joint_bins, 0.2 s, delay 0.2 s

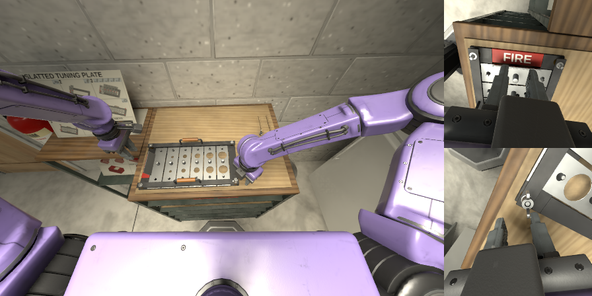R joints 119 30 51 131 -66 -66 -23, 333 -89 63, -1 0 -100, 75 66 0, 37. L joints 159 13 -14 122 0 -41 90, 410 353 130, -1 0 -100, 100 -4 -1, 28. Torso joints 786. Base. Head 0 58. Camera 120 -1 628, 53 0 -85, 0 -100 0

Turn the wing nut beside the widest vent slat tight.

126 117 135 132 125 129 129 98 128 128 128 128 128 128 128 77 128 128 128 128 128 128
